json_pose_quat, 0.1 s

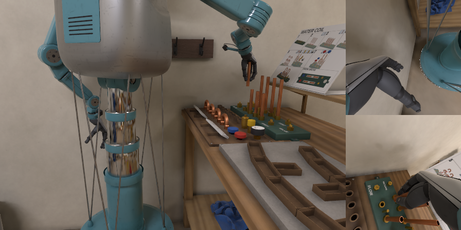R 522 -373 954, -6 0 -100, 92 -38 -6, 6, tips 15 36 124, 21 55 125, 4 59 125. L 71 255 622, -52 0 -85, -85 0 52, 96, tips 15 12 123, 21 -106 124, 4 -106 125. Base. Camera -720 -690 1078, 83 50 -25, 52 -85 0
{"right": {"position": [0.522, -0.373, 0.954], "rotation": [0.019, -0.830, -0.556, 0.024], "gripper": 0.006, "thumb": [0.015, 0.036, 0.124], "index": [0.021, 0.055, 0.125], "middle": [0.004, 0.059, 0.125]}, "left": {"position": [0.071, 0.255, 0.622], "rotation": [0.191, 0.681, -0.681, -0.192], "gripper": 0.096, "thumb": [0.015, 0.012, 0.123], "index": [0.021, -0.106, 0.124], "middle": [0.004, -0.106, 0.125]}, "base": [0.000, 0.000, 0.000]}

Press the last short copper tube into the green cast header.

{"right": {"position": [0.522, -0.373, 0.905], "rotation": [0.019, -0.828, -0.560, 0.024], "gripper": 0.000, "thumb": [0.016, 0.047, 0.120], "index": [0.021, 0.049, 0.123], "middle": [0.004, 0.054, 0.123]}, "left": {"rotation": [0.190, 0.681, -0.681, -0.191]}}
